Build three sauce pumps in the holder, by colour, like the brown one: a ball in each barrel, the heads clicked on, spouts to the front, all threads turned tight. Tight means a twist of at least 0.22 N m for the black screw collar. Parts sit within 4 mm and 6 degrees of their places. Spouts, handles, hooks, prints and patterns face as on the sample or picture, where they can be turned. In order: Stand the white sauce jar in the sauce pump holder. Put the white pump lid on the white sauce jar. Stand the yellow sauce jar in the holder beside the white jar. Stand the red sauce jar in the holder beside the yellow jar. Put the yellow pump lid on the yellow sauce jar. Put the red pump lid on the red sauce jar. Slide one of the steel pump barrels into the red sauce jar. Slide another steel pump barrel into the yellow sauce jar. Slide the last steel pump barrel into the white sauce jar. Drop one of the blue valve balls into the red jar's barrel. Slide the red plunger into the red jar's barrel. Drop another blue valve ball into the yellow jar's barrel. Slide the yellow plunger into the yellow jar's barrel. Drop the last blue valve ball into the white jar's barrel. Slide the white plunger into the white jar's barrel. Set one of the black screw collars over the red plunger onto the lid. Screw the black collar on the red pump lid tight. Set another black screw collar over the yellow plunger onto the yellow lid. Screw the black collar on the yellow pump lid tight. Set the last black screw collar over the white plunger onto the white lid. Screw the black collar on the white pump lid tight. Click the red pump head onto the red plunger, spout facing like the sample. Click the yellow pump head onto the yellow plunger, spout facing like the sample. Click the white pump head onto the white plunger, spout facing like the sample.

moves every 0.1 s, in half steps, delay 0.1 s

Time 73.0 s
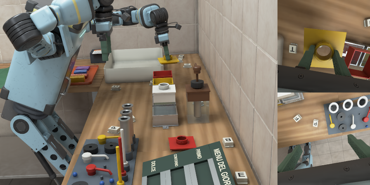C519 R467588605500600500497500400110e406552561 L531624728517598500496501400042e486579796

L471484398498506501500e523488427
L471484398498508501500e521490419
L471484398500508500500e516488418
L471486398499508498500e513488413
L473486404499508498500e506486419
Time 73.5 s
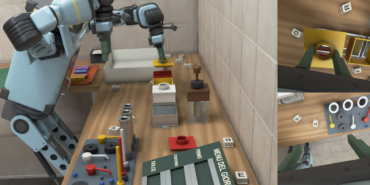C519 R467588605500600500497500400110e406552561 L523620700517599499489500401042e491576773

L475484412500506500500
L481490433500504500500
L487492454498504501500
L494496479
hold
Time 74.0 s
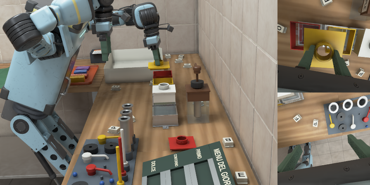C519 R467588604500600500497500400110e406552561 L518617684517599497485500401042e491574759

hold
hold
L504508486
L508518471
L511524457
